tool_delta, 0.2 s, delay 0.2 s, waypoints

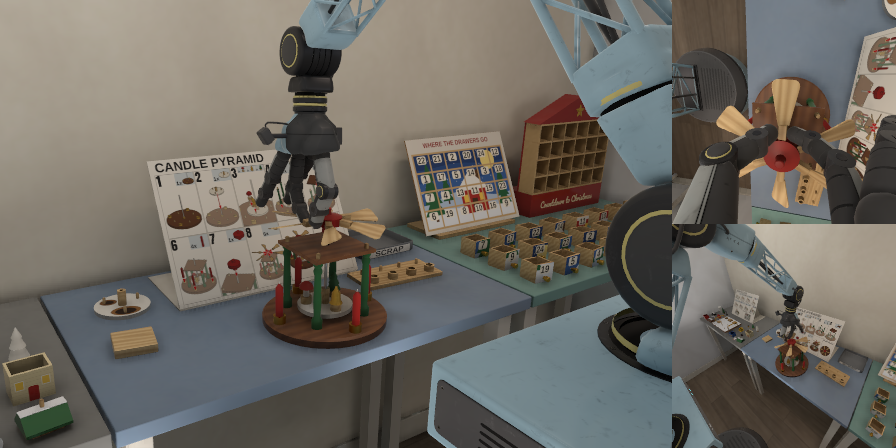R -38 320 1065, 1 99 -14, -57 12 81, 11, tips 0 -20 176, 30 123 159, 0 14 178, -30 123 158. Camera 534, 1 30 95, 100 -3 0

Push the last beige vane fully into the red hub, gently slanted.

R500500485500500500504t500499500i500500500m500503500r500500500
